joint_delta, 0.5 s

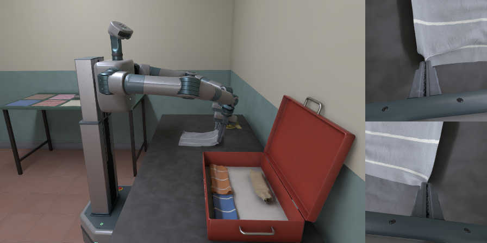R joints 91 17 -112 70 -69 75 -43, 667 -95 43, -21 7 -98, 98 0 -21, 2. L joints 81 20 -92 70 -85 87 -40, 667 103 43, -21 -6 -98, -98 0 21, 2. Torso joints 679. Base. Camera 527 -1507 625, -5 95 -31, 100 5 -1

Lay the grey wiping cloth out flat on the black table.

R499498500494500501496503 L500499500499500501500498 B500500500
